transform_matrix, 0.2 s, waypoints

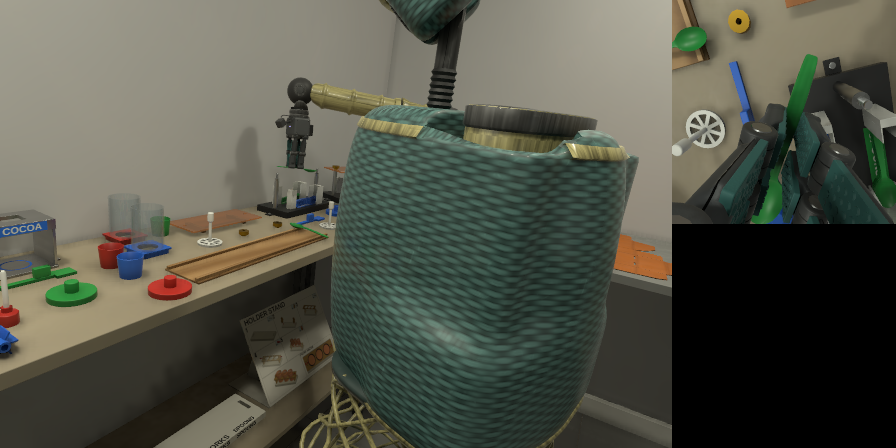R 755 -196 189, -7 5 -100, 97 -24 -8, 10. Base. Camera -468 664 404, 73 -63 -26, -63 -77 10
matrix: 0.238 0.969 -0.071 0.755 0.971 -0.235 0.052 -0.196 0.033 -0.081 -0.996 0.189; gripper: 0.010
base: 0.000 0.000 0.000

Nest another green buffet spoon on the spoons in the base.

matrix: -0.028 0.999 -0.041 0.811 0.997 0.031 0.066 -0.225 0.067 -0.039 -0.997 0.180; gripper: 0.007
